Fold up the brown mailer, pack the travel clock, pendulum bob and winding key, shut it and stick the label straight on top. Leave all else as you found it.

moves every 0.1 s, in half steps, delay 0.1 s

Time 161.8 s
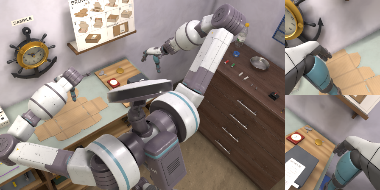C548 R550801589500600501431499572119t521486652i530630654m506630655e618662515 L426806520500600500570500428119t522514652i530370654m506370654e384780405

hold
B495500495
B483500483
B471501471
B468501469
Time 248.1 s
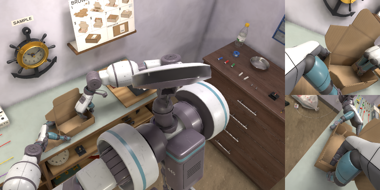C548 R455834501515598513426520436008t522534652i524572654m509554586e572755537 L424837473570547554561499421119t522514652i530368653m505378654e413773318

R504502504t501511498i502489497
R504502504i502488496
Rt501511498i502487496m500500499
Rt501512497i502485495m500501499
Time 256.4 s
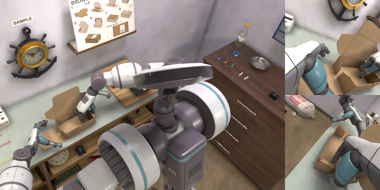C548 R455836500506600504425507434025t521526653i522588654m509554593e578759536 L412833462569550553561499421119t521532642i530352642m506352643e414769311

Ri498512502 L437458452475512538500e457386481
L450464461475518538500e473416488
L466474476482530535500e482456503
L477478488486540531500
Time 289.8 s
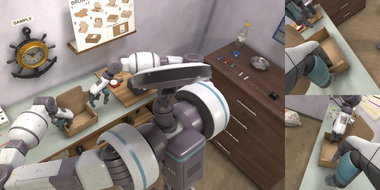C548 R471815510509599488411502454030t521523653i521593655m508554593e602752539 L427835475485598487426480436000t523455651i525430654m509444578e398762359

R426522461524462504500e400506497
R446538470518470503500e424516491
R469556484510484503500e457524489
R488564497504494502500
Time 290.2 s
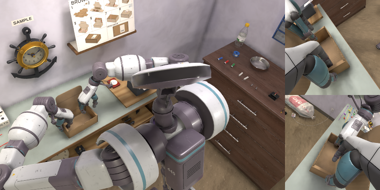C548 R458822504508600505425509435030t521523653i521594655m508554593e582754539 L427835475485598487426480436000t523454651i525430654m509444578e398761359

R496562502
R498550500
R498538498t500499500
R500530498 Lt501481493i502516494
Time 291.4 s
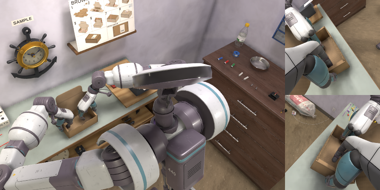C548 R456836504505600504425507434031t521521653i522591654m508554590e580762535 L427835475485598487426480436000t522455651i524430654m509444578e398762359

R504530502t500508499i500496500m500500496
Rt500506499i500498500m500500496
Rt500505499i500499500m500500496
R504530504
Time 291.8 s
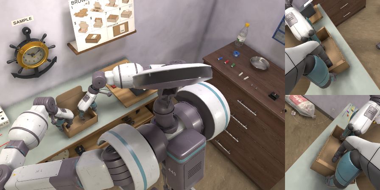C548 R456836503504600504425506434031t521520653i522590654m508554586e580763535 L427835475485598487426480436000t522455651i524430654m509444578e398762359

Rt500507500i500498501m500501498
Rt501511499i501495500
Rt501515498i501491499m500501498
Rt501513499i501493500m500501497 L496502500505500492500
R504532504t501512499i501494500 L490498501513500481500
Rm500500497 L488496499522500475500
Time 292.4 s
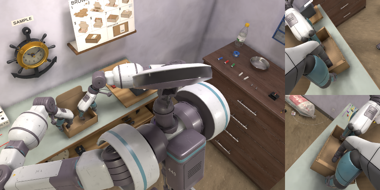C548 R456836503504600503425506434032t521520653i522590654m508555582e580763535 L427835475487598488426482436000t522454651i524430654m509444578e398762358

Rt500510499i500495500 L488496499524500473500
Rt500509499i500496500 L490498499524500473500t502481493i503519493
Ri500497500 L492502499524500473500
L494506502517500481500
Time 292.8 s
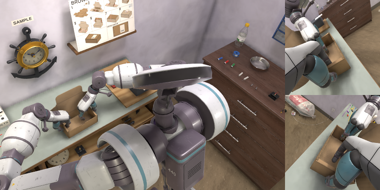C548 R456836503504600504425506434032t521520653i522590654m508555579e580763535 L426835475506600504425507435000t523453651i524429654m509444578e400765349

L494512502
Rt500511499i500496500 L496518504
R506534504i501494500 L498526504
Rt501512499m500501500 L498534504498500498500
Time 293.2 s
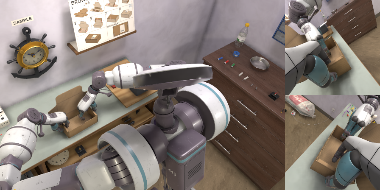C548 R456836504504600504425506434032t521520653i522590653m508555579e580763535 L426835475513598512425518436000t523453651i524429655m509443578e402767345

R504536502 L496540504t501485495i504522491
Rt501511499 L496546504e504510506
Ri501495500 L496550504
Rt501510499 L496552502
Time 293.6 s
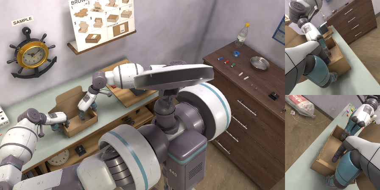C548 R456836503504600504425505434032t521521653i522590654m508556579e580763535 L426835475513598513425519436000t523453651i524430654m509443577e402767346

L496552502
hold
hold
R504536504 L496552502
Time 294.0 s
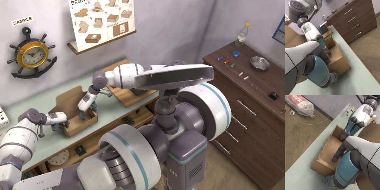C548 R456836503503600504425505435032t521520653i522590653m508556579e580763535 L426836475513598513425519436000t523454651i525431654m509442577e402767346

L496554502
L496556502
L494558502
Rt501511499i501494500
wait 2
L496558500t500486496i503517493
L498560498t500488496i503515494
L500562496t500489497i503514495
L500562494t500490497i502512495
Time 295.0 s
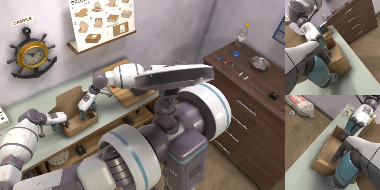C548 R456836504503600504425505435032t521521653i522591654m508556579e580763535 L426836475513598514425519436000t523455651i526432654m509443576e402767346

L500564494i501511496
Lt500490498
hold
Lt499490498i501510497
hold
Lt500490497
Rt501510499i501494500 Li502509497
hold
L499562492t500488497i502510496
L500552494t500487496i502512495
L500538496
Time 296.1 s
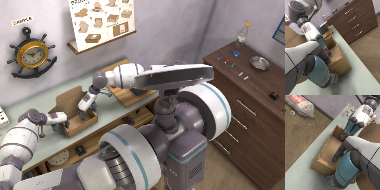C548 R456836504503600504425505434032t521521653i522591654m508556579e580763535 L426836475513598514425519436000t523457652i525432654m509443575e402768346

L500528496
L500518498
L500508500
L500502500
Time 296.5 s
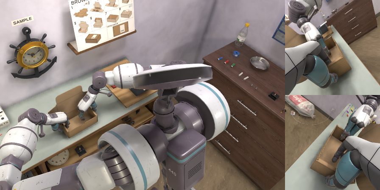C548 R456836504504600504425505434032t521521653i522590653m508556579e581763535 L426836475513598513425518436000t523457652i525432654m509443576e402768345

L500496502
L500494502
L500494502
hold
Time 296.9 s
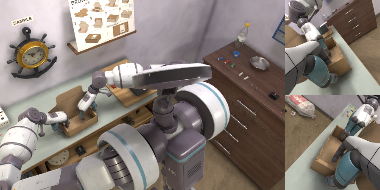C548 R456836504504600504425505434033t522520653i522590654m508556579e580763535 L426835475514598512426518436000t522457652i526432654m509444578e402767346

hold
R506540502
Lt501489497i501510497
L500504500t500496499i500503499
L498506500t500500499i500499500
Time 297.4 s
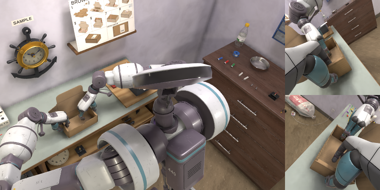C548 R456836504504600503425505434033t522520653i522590653m508556579e581763535 L426834475514598512426518436000t522457652i525432654m509444578e402767346

L498508500t500500499
Li500499500
L500510502t500501500i500499500
Lt501503500i500497499
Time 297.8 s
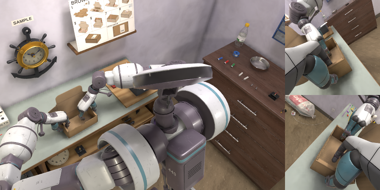C548 R456836504504600504425505434032t522520653i522590653m508556579e580763535 L426834475514598512426518436001t522459652i525430654m509444578e402767346

Lt500508501i499490500m500501504
Lt500510501i498488501m500502508
Lt499506501m500501510
Lt499502500m499501509
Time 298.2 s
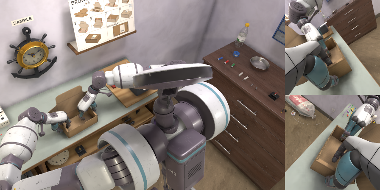C548 R456836504504600504425505434032t522520653i522590653m508556579e580763535 L427834475514598512426518436012t522466653i524422654m509445582e402767346

Li499498500m499500507
Lt500499500m499499507
Rt500510499i500496500 Lm500499505
R506542502 Lm500499506
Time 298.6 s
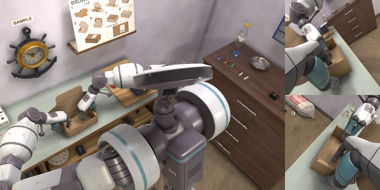C548 R456836504504600504425505434032t522520653i522590653m508556579e580763535 L426834475514598512426518436015t521468653i523417655m508447589e402767346

R506544502 Lm500499506
Rt500511499i500495500 Lm500498506
R506546504t501513498i501493500 Lm500498506
Rt501514498 Lm500497507
Rt501515498i501492500
Rt501517498i501491500 L500514504
hold
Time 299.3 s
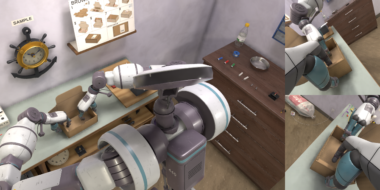C548 R456837503503600503425505434033t522519653i522589653m508556579e580763535 L426833475514598513426519436016t521468653i523417655m509446592e402767345

L500506504m499497506
Rt501516498i501492499 L500482504
Rt501515499i501493500 L494456504m499498505e488476495
L478430497502500496500m499500500e485466485
Rt501516498i501492500 L457428481507502488500m500500498e490468469
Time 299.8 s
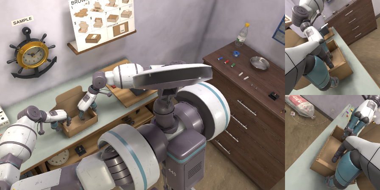C548 R456837503503600503425504434033t522520653i522589653m508556579e581764535 L426829475514598512426518436017t521467653i523417655m508444598e401765345

L424452461515502481500m500501497e501484456
Rt501514498i501492500 L395476453520504475500e509500458
Ri501493500 L380492458522506471500m500501498e511514485
Rt501513499 L387498487520510473500m500501498e508526529
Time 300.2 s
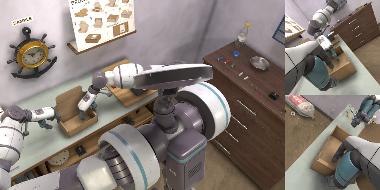C548 R456836504503600503425504434032t522520653i522590653m508556579e581764535 L413816468525594521428533439016t521467653i523417655m508444595e400761337

Rt500513499 L413512540513514481500e502536594
Ri500495500 L450520583507516488500e499536630
L500516586502512494500e501524602
L532510556
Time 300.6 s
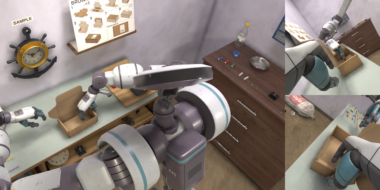C548 R456837503503600503425505434033t522519653i522589653m508556579e580763535 L396816473541586529429550451016t522467653i523417655m508445594e401767352

Rt501515498i501493500 L542506507500498498500
L540506473502494496500
R506544502 L542510465502486496500
L550510473502480498500
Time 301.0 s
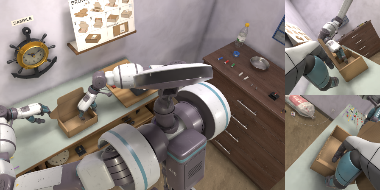C548 R456837503503600503425504434033t522520653i522590653m508556579e580763535 L404816477543585529430552451016t522467653i523417655m508445594e403769352

Rt501516498i501492500 L557510486500474498500i500499500e512494415
L558510498500470498500e511490425
L555510514500466498500i500498500e510492439
L546508525500466500500
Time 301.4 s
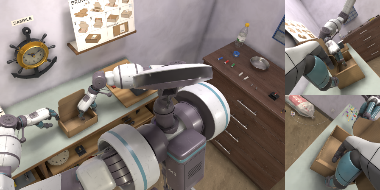C548 R456837503503600503425504434033t522519653i522589653m508556579e581763535 L416817473537585537440552440015t522467653i523418654m508445593e405768335

L534506532498470502500i500497501
Rt501515498 L518502527496480502500
L502502502498500502500i499497501
L482502475498516502500
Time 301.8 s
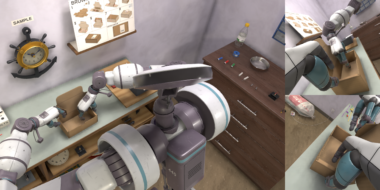C548 R456837503503600503425504434033t522519653i522589653m508556579e580764535 L423817478528586542453551428016t522467653i523417655m508445593e405766329

Ri501493500 L451500455494524504500
L436492444487524509500e484464497
L450484433475510518500i500500499e478428472
L471482426466496526500i500501499
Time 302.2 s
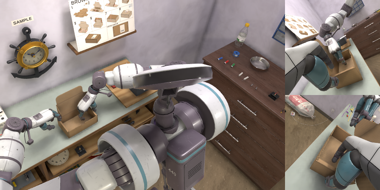C548 R456837503503600503425504434033t522519653i522589653m508556579e581764535 L416816468530589535441546433017t522467653i523415655m508445593e404762328

L486482433466492526500
L493488453475492518500
L493496480487496509500
R506546504
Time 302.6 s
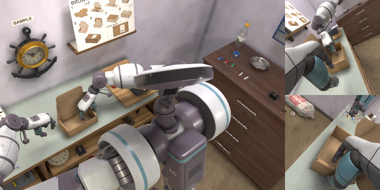C548 R456837503503600503425504434033t522519653i522589653m508556579e580763535 L412812454512598516439520424016t522467653i523417654m508445593e400747319

L494504504498500500500
R508546505
hold
hold
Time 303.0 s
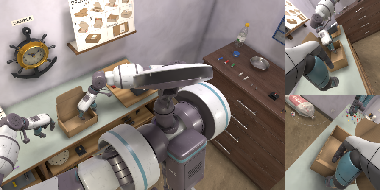C548 R456837503503600503425504434033t522519653i522589653m508556579e580763535 L412812453511598514439518423016t522467653i523417654m508445593e400746319

hold
hold
L496506506
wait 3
R508534505
R506522504t500507499i500501501m500499504
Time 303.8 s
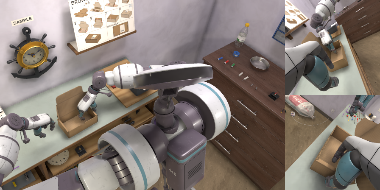C548 R456837503503600503425504434033t522519653i522589653m508556579e581763535 L412812453511598514439518423016t522467653i523417654m508445593e400746319

R506510502t500496500i500510501m500498509
R504494502t500490500i499516501m500501510 L498502502
R502466500t500488500i500517501m500499510
R500436500t500492500i500512500m500500506
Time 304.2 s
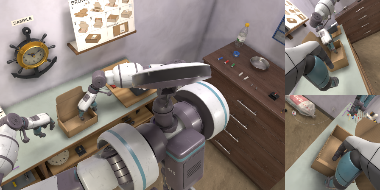C548 R456835504506600504425507434044t521514653i522601654m508555588e581763535 L411812454511598514439518423016t522467653i523417654m508445593e400746319

R508422505t500497500i500503500e505456518
R519424511i500499500m500500501
R550440531502500500500
R579458553502500502500t500501500
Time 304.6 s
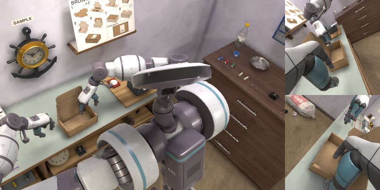C548 R459818506506600506425509434051t521509653i522607654m508554593e582755539 L411812453511598514439518423016t522467653i523417654m508445593e400746319

R594472568502500506500
R591478576504500506500e606470503
R576488587505500508500e592472500
R558500600509500513500e578480495
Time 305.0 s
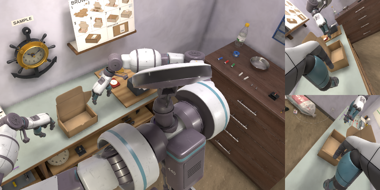C548 R478811521501600510425507434050t521510653i522607654m508554593e603748540 L411812454511598514439518423016t522467653i523417654m508445593e400746319

R541512607509500515500
R533514612511500515500
R531520614511500515500
R531520614511500517500
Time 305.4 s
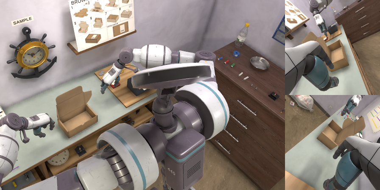C548 R486813544490598517424504435050t521510653i522607654m508554593e618746539 L411812453511598514439518423016t522467653i523417654m508445593e400746319

R529522610511500513500e525502492
R525524602509500509500e510502497
R519522581506500504500e500504498
R514522557502500502500e494508500
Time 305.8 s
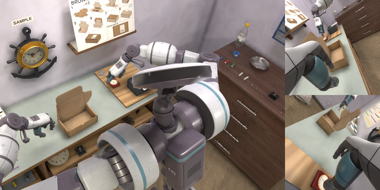C548 R492817567482596523424501435050t521510653i522607654m508554593e623747537 L411812453511598514439518423016t522467653i523417654m508445593e400746319

R504510528
hold
R500502498
hold
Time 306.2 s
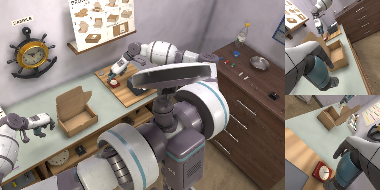C548 R493819572481595523424501434050t521510653i522607654m508554593e622748537 L411812453511598514439518423016t522467653i523417654m508445593e400746319

R500504500
R498520504
R494538506500500502500
R489552507
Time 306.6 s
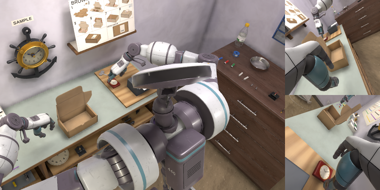C548 R493821573481595524424501435050t521510653i522607654m508554593e621748537 L411812453511598514439518423016t522467653i523417654m508445593e400746319

R489554511
R491548511
R493538508
R496522506
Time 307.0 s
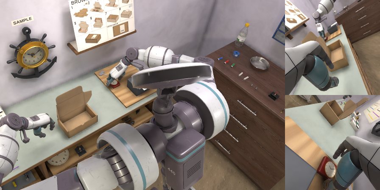C548 R491832575480595523424500434050t521510653i522607654m508554593e617754536 L411813453511598514439518423016t522467653i523417654m508445593e400746319

R498506502
hold
hold
Rt500502500i500498500
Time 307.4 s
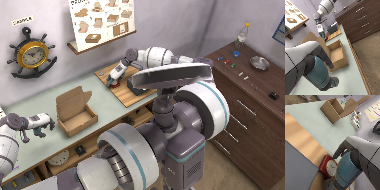C548 R490833575480595524424501435050t521510653i522607654m508554593e616755535 L411813453511598514439518423016t522467653i523417654m508445593e400746319

Rt500506500i500495500
Ri500495500
Rt500505500i500495500
Rt500504500i500495500
Rt500504500i500495500
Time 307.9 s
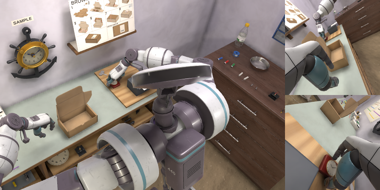C548 R490833575480595524424501435041t521516653i522601654m508554593e616755536 L411813453511598514439518423016t522467653i523417654m508445593e400746319

Rt500504500i500495500
Rt500504500i500495500
Rt500499500i499500500
Rt500506500i500494500m500500499
Rt501513499i502487499m500499496
Rt501518498i502483498
